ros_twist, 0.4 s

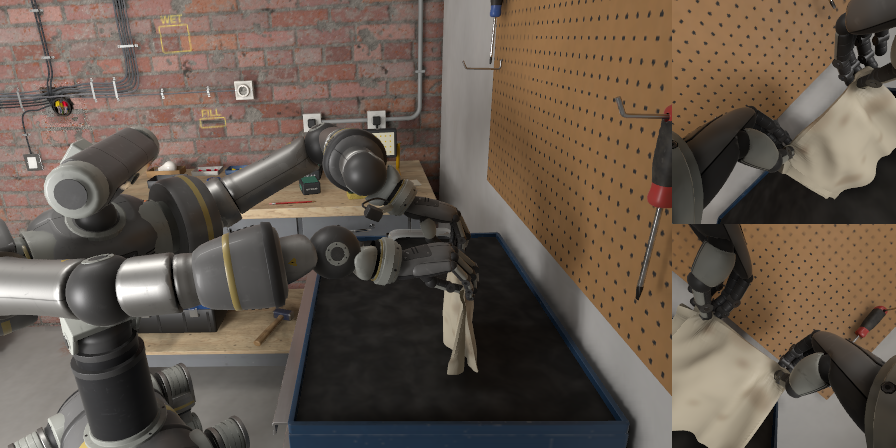R 784 324 154, 36 49 -79, 51 61 61, 0, tips 14 39 101, 17 51 105, 3 49 105, -11 44 102, -24 46 92. L 700 417 153, 23 19 -95, -76 -58 -30, 0, tips 15 -39 102, 19 -50 106, 4 -47 104, -11 -43 102, -23 -45 92. Camera 1143 -222 508, -71 61 -36, 67 74 -5

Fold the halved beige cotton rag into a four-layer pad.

right_twist: {linear: {x: -0.109, y: -0.099, z: -0.081}, angular: {x: -0.17, y: 0.20, z: 0.15}}
right_gripper: {position: 0.001}
right_thumb: {thumb_x: 0.000, thumb_y: 0.000, thumb_z: 0.000}
right_index: {index_x: 0.000, index_y: 0.000, index_z: 0.000}
right_middle: {middle_x: 0.000, middle_y: 0.000, middle_z: 0.000}
right_ring: {ring_x: 0.000, ring_y: 0.000, ring_z: 0.000}
right_little: {little_x: 0.000, little_y: 0.000, little_z: 0.000}
left_twist: {linear: {x: -0.111, y: -0.100, z: -0.080}, angular: {x: -0.04, y: 0.20, z: 0.08}}
left_gripper: {position: 0.000}
left_thumb: {thumb_x: 0.000, thumb_y: 0.000, thumb_z: 0.000}
left_index: {index_x: 0.000, index_y: 0.000, index_z: 0.000}
left_middle: {middle_x: 0.000, middle_y: 0.000, middle_z: 0.000}
left_ring: {ring_x: 0.000, ring_y: 0.000, ring_z: 0.000}
left_little: {little_x: 0.000, little_y: 0.000, little_z: 0.000}
